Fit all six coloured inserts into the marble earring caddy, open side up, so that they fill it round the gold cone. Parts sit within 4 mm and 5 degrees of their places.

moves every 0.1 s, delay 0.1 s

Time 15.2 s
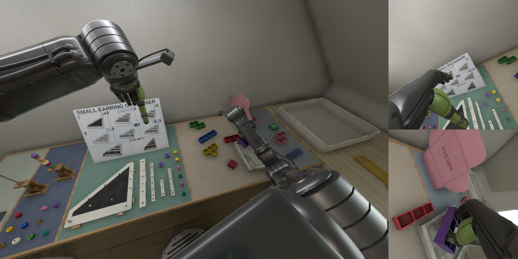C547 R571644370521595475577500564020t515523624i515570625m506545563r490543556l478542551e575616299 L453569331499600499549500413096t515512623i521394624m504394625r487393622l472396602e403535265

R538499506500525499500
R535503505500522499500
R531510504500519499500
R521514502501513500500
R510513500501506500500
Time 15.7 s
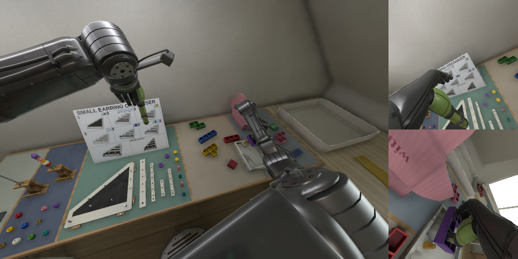C547 R589649373508594468597501526020t515523624i515570625m506545563r490543556l478542551e573611306 L453569331499600499549500413096t515512623i521394624m504394625r487393622l472396602e402535265

R502509499
R499503499500500499500
hold
hold
hold
R500498499498500499500
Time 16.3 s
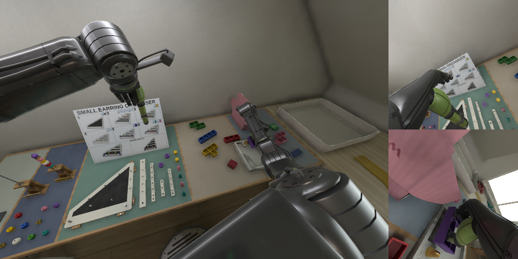C547 R590651373508594468597500524020t515523624i515570625m506545563r490543556l478542551e572611306 L453569331499600499549500413096t515512623i521394624m504394625r487393622l472396602e403535265

R500498500495500498500
R501499501489500497500
R501499501485501496500
R500498500488501496500
R500498499493500497500
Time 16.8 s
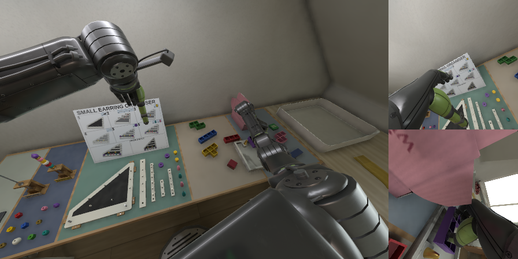C547 R591651373512587452597499523020t515523624i515570625m506545563r490543556l478542551e566606314 L453569331499600499549500413096t515512623i521394624m504394625r487393622l472396602e402535265

R500498498497500499500
hold
hold
hold
hold
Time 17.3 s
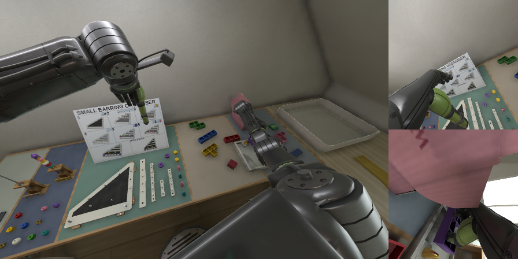C547 R591651373513584448597499523020t515523624i515570625m506545563r490543556l478542551e565605315 L453569331499600499549500413096t515512623i521394624m504394625r487393622l472396602e403535265

R499500499499500500500
R499502498
R499502498499500500500
R500502498
R500503499
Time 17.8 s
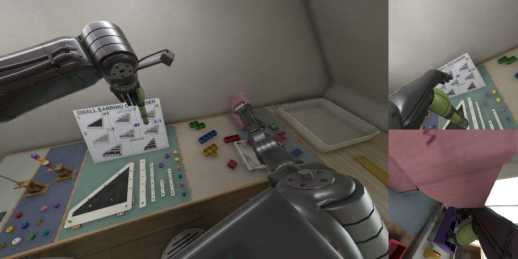C547 R591653373513584447597499523020t515523624i515570625m506545563r490543556l478542551e564604316 L453569331499600499549500413096t515512623i521394624m504394625r487393622l472396602e403535265

R499504499
R499504498
R500504498
R500504498
R499503499
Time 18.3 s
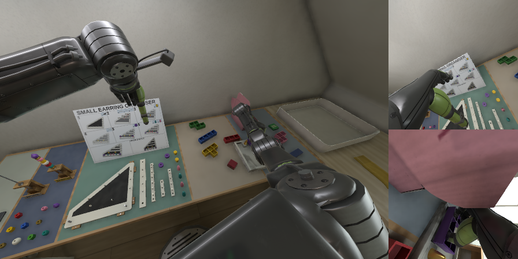C547 R591656373513584447597499523020t515523624i515570625m506545563r490543556l478542551e563605316 L453569331499600499549500413096t515512623i521394624m504394625r487393622l472396602e403535265

R499503499
R500503499
R500503500
R499503500
R499503500
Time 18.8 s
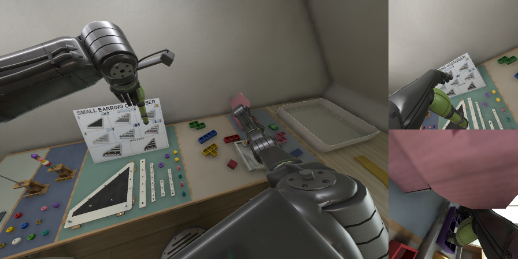C547 R591659374513584447597499523020t515523624i515570625m506545563r490543556l478542551e562604317 L453569331499600499549500413096t515512623i521394624m504394625r487393622l472396602e403535265

R500503499
R499502499
R499500499500500500500
R499499499
hold
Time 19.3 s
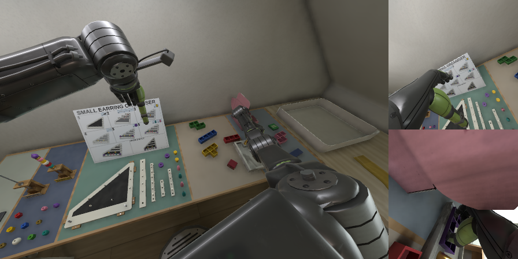C547 R591661374513583447597499523021t515522624i515571625m506545563r490543556l478542551e561604318 L453569331499600499549500413096t515512623i521394624m504394625r487393622l472396602e403535265

hold
Rt500505499i501495499
Rt501500500i500499500
Rt500498500i500502500
Rt500496500i500504500
Rt500494500i500506500m500499503r500499502l500499501
Ri501507500m500500506r500497503l501498505
Ri501506500m500500506r500498506l500499504
Ri501505500m500500506r500499504l501498504
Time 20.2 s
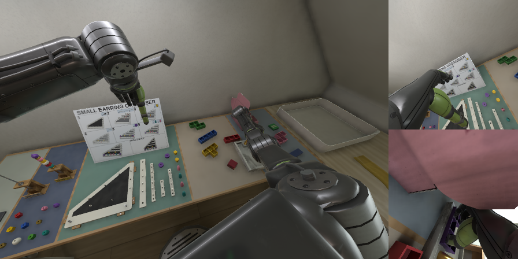C547 R590661374513583447597499523029t515516624i515577625m506544567r490540559l478540554e561604318 L453569331500600499549500413096t515512623i521394624m504394625r487393622l472396602e403535265

Rm500499505l500499504
Rr500500502l501499504
R500494499m500500502r500500502l500500502
R500488499i501501500r500500502l500500502
R502480498500499500500r500500502
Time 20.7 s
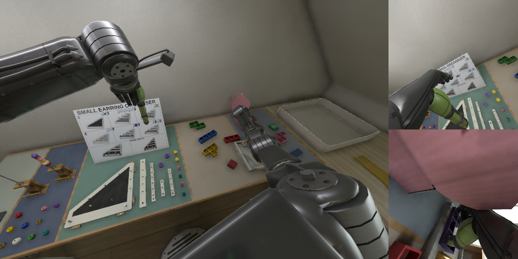C547 R591659374513584447597499523032t515516624i515580625m506543573r490540564l478539559e561604318 L453569331499600499549500413096t515512623i521394624m504394625r487393622l472396602e403535265

R505470498501498501500i500498500r500500502
R513462500505495502500i499498500
R522457502508490503500i499498500
R530458503510487504500
R533463503511486505500
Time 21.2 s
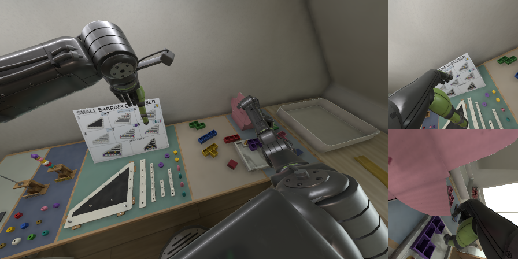C547 R600640376516589458593500536031t515515624i515578625m506544574r490540566l478539560e577604311 L453569331500600499549500413096t515512623i521394624m504394625r487393622l472396602e403535265

R534471504511485505500e538491479
R534481504511485506500e533493478
R535495504511485507500
R535510504511485508500
R535523504510485508500
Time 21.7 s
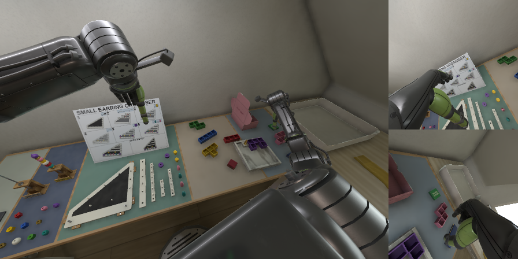C547 R617632380514597480580500559031t515515624i515578625m506544574r490540566l478539560e591601301 L453569331500600499549500413096t515512623i521394624m504394625r487393622l472396602e402535265

R536532504510485508500
R534537503509486508500
R529538502507488508500
R521533501505491506500
R511524500503495503500
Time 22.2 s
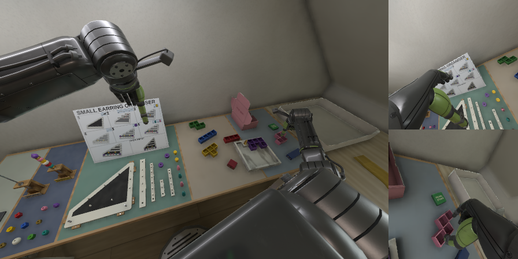C547 R634651384501600498562501579031t515515624i515578625m506544574r490540566l478539560e595603292 L453569331499600499549500413096t515512623i521394624m504394625r487393622l472396602e402535265

R503515499
R499506498501500500500
R499500498
hold
hold
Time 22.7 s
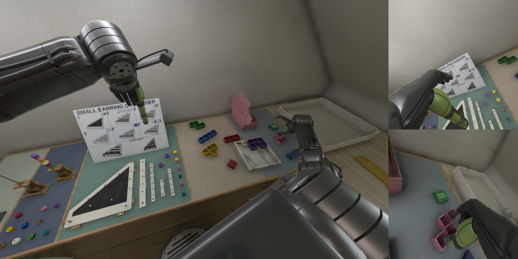C547 R636656384500600500560500580031t515515624i515578625m506544574r490540566l478539560e595604292 L453569331500600499549500413096t515512623i521394624m504394625r487393622l472396602e402535265

R501500500500501500500
R502502501500502500500
R502505500
R501508499
R499510499500501500500
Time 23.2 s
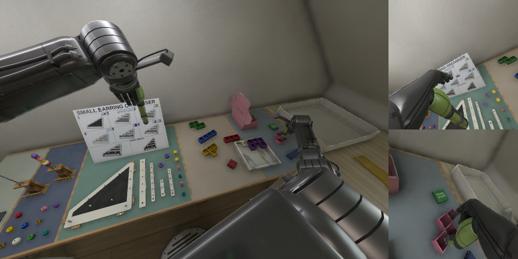C547 R637658385500600500562500578031t515515624i515578625m506544574r490540566l478539560e594604294 L453569331499600499549500413096t515512623i521394624m504394625r487393622l472396602e402535265

R499510499500503500500
R499506499500505500500
R499503498500505500500
R499501498
hold
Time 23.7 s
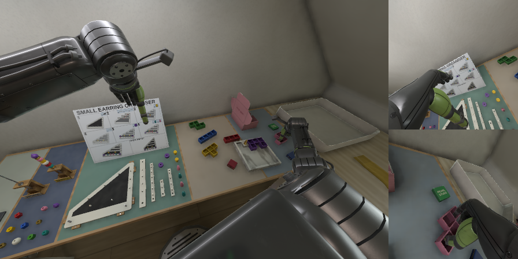C547 R636662385499600500567501574031t515515624i515578625m506544574r490540566l478539560e592605296 L453569331499600499549500413096t515512623i521394624m504394625r487393622l472396602e402535265

hold
Rt500505500i500495500
hold
Ri500495500
Rt500504500i500495500
Rt501500500i500499500
Rt501505499i501495499m500500499r500500499l501500499
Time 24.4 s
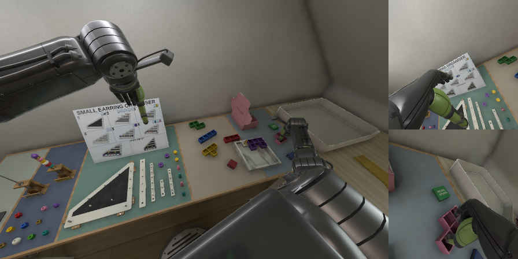C547 R636662385500600500567501574025t515519624i515573625m506544574r490540566l478539560e592605296 L453569331499600499549500413096t515512623i521394624m504394625r487393622l472396602e402535265

Rt501509498i501491498m500500497r500500497l501500497
Rt500511498i501489498
R500497498i501490498m500500497r500500497l501500497
R499490498t500511498i501489498m500500497r500500497l501500497
R498482498501499500500m500500497r500500497
R494473494501494500500m500500497r500500497l500500498
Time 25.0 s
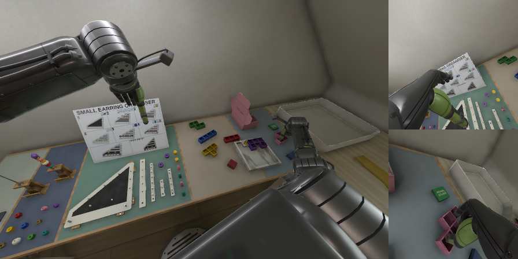C547 R636660385500600500567500574023t515520624i515572625m507544569r490540561l479539555e592605295 L453569331499600499549500413096t515512623i521394624m504394625r487393622l472396602e402535265

R487466489500487500500m500500497r500501497l500500498
R477466482500478500500
R470471478500470500500m500500497l500501498
R466482475499466500500
R466492476499466501500m500501498r499501499l500501499
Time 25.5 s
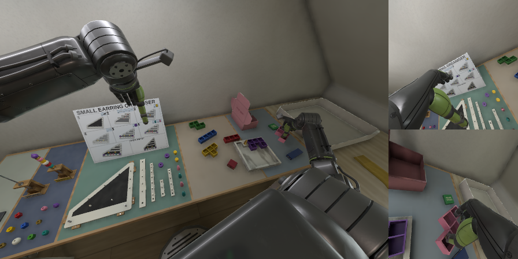C547 R625645377501600500534499594023t515520624i515572625m507544564r491540558l479540552e599605282 L453569331499600499549500413096t515512623i521394624m504394625r487393622l472396602e402535265

R465498476500466501500
R465499475500465501500
R466500475500465501500r500501499l500501499
R467501476500466501500
R470507479500470501500
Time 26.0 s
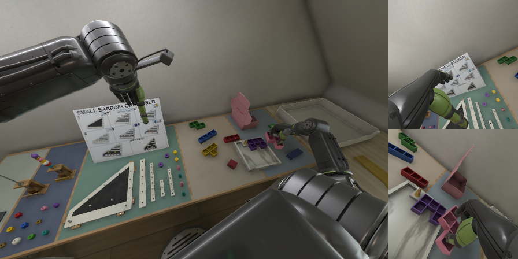C547 R605644363501600501464500593023t515520624i515572625m507545563r490542556l478541551e603606267 L453569332499600499549500413096t515512623i521394624m504394625r487393622l472396602e402535265

R476514483500476501500
R485515489499485500500
R493513495
R498507498500499501500
hold
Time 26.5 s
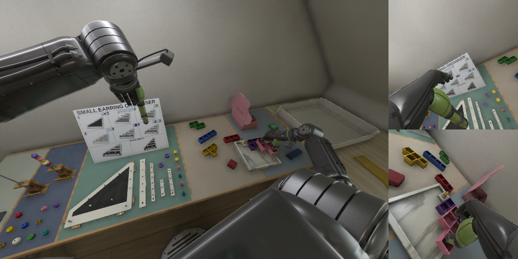C547 R598651358501600500443500582023t515520624i515572625m507545563r490542556l478541551e603607266 L453569332499600499549500413096t515512623i521394624m504394625r487393622l472396602e402535265

hold
R500498499
hold
R499499499501499499500
R498500499
R498502499501499500500
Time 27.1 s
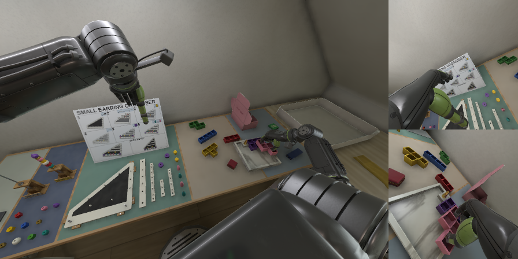C547 R598652358501600501442500582023t515520624i515572625m507545563r490542556l478541551e602608266 L453569332499600499549500413096t515512623i521394624m504394625r487393622l472396602e402535265

R499504499
R499504499
R499504499
R499504499
R499504499
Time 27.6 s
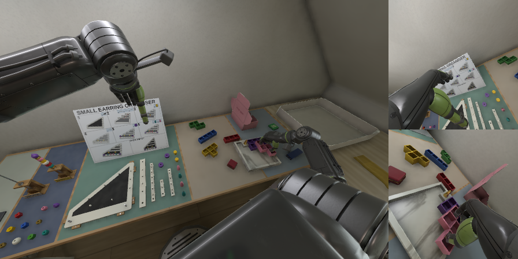C547 R598655358500600502442499581023t515520624i515572625m507545563r490542556l478541551e601609266 L453569332499600499549500413096t515512623i521394624m504394625r487393622l472396602e402535265

R500504499
R500504499
R500504500
R500504500
R500504500
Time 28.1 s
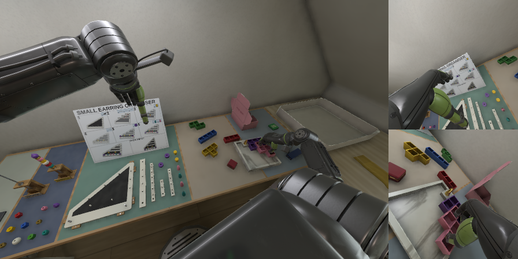C547 R598658359500600502442499581023t515520624i515572625m507545563r490542556l478541551e600610266 L453569332499600499549500413096t515512623i521394624m504394625r487393622l472396602e402535265

R500503499500499499500
R500502499
R500501499
hold
hold
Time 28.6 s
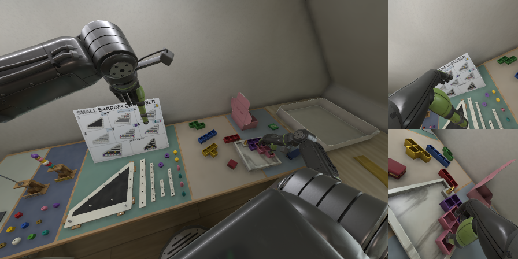C547 R598660359501600502441499581023t515520624i515572625m507545563r490542556l478541551e600610267 L453569332499600499549500413096t515512623i521394624m504394625r487393622l472396602e402535265

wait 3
R500500499
hold
hold
Rt501509499i502491499r500501500
Rt500503500i500497500
Rt500499500i500501500r500499500
Rt500497500i500503500r500499500
Rt500497500i500503500
hold
R499498499t500499500
Ri500501500
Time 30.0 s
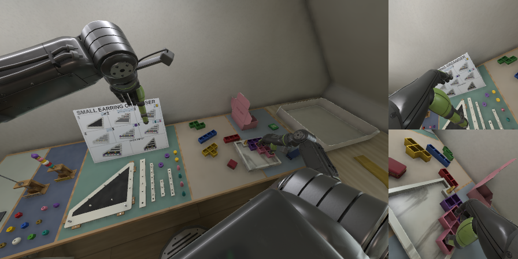C547 R598660359501600501441499581028t514517624i515575625m507545563r490542556l478541551e600610267 L453569332499600499549500413096t515512623i521394624m504394625r487393622l472396602e402535265

Ri500502500m500499503r500499502l500499501
Rm500499507r500499503l500499503
R500497499t500499500m500499507r500499507l501498506
R500492499500498500500m500500506
R500485499500496500500m500500504r500500504l500500503
R498476498m500500503r500500502l500500503
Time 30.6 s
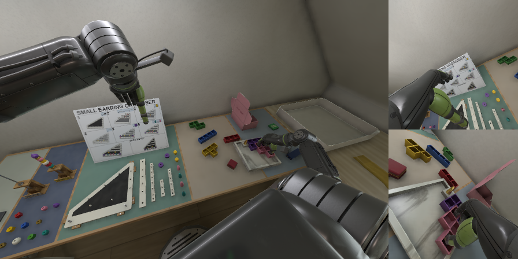C547 R598659359501600501440500580029t514516624i515577625m507543571r490540563l479539556e600610267 L453569332499600499549500413096t515512623i521394624m504394625r487393622l472396602e402535265

R495468497r500500502l500500502
R485466490500501501500r500500502
R472469483l500500501
R463479477499502501500
R459488475499503501500
